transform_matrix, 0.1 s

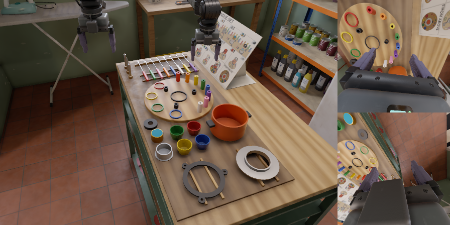R 554 -106 318, 0 0 -100, 0 -100 0, 94. L 440 318 213, 0 0 -100, 0 100 0, 94. Base. Camera 1412 126 735, -76 3 -65, 3 100 0
right matrix: 1.000 0.000 0.001 0.554 0.000 -1.000 0.002 -0.106 0.001 -0.002 -1.000 0.318; gripper: 0.094
left matrix: -1.000 0.000 -0.001 0.440 0.000 1.000 0.002 0.318 0.001 0.002 -1.000 0.213; gripper: 0.094
base: 0.000 0.000 0.000

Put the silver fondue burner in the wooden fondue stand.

right matrix: 1.000 -0.001 0.000 0.554 -0.001 -1.000 0.000 -0.106 0.000 0.000 -1.000 0.318
left matrix: -1.000 0.000 0.000 0.440 0.000 1.000 0.000 0.317 0.000 0.000 -1.000 0.213
base: 0.013 0.037 -0.113
